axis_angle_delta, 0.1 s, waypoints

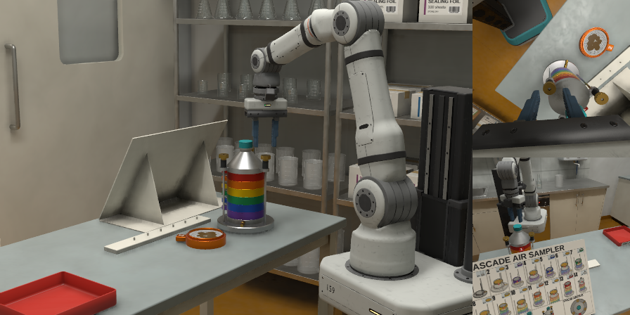R 78 -470 254, 1 0 -100, 94 -35 1, 40. Base. Camera 1144 1181 621, -50 -84 -20, -86 51 0

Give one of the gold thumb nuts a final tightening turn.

position: -0.3 0.0 -0.7; rotation: 0.02 0.00 1.00 7.3
base: 0.0 0.0 0.0
